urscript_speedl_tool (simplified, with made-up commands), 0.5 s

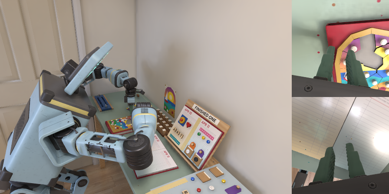R -6 687 884, 0 100 0, 83 0 -55, 21. L -96 697 1252, 0 100 0, 13 0 -99, 21. Base. Camera 769, 0 42 91, 100 -1 0

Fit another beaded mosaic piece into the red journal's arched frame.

right: speedl(in_tool([0.000, 0.000, 0.000, 0.00, 0.00, 0.00]), a=5)
right: rq_move(207)
left: speedl(in_tool([-0.011, -0.224, 0.001, -0.01, 0.01, -0.41]), a=5)
left: rq_move(207)
set_base([0.000, 0.000, 0.000])
